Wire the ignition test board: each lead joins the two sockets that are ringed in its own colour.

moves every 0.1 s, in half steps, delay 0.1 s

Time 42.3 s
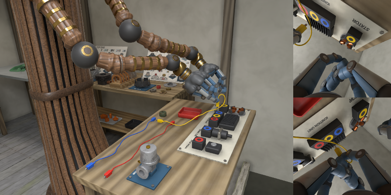C520 R580596510575564481562423484000t500533617i509500674m500492651r488500675e434530481 L599597543554566448460574554000t500467617i509496676m500508651r496500674e477512532

L496496497
hold
Lt500498505
R497498499
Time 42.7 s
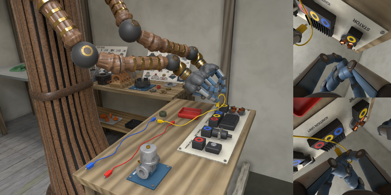C520 R580596510575564481562423485000t500533617i509500674m500492651r488500675e433530481 L599597543554566448460574554000t500468616i509496676m500508651r496500674e477511531

R496506497
R495522498502500499500
R493528499
R495526498
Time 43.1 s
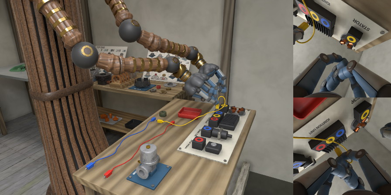C520 R579599510575564482562423484000t500533617i509500674m500492651r488500675e433531482 L599597543554566448460574554000t500468617i509496676m500508651r496500674e477511532

R496516497 Lt500498504
hold
hold
Lt500498505
